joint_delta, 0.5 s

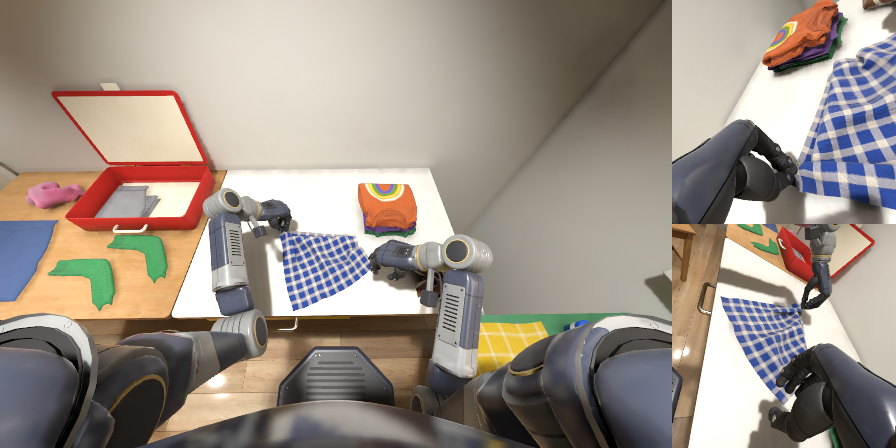R joints 60 -4 -49 119 35 -100 -60, 352 -130 851, 2 5 -100, 50 87 5, 25, tips 14 26 124, 21 66 125, 4 67 125, -12 67 122, -27 69 109. L joints -3 24 18 83 27 -85 -59, 530 175 811, 2 -3 -100, -68 73 -4, 0, tips 14 -43 124, 22 -49 125, 8 -51 127, -12 -47 121, -28 -49 109. Torso joints 579. Base. Head 0 54. Camera 105 0 1430, 58 0 -81, 0 -100 0

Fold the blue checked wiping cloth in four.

R491536489480519516527501t500500500i500500500m500500500r499501500l500500500 L550577494372494497412500t506466480i496521490m497514493 B500500500 E501500
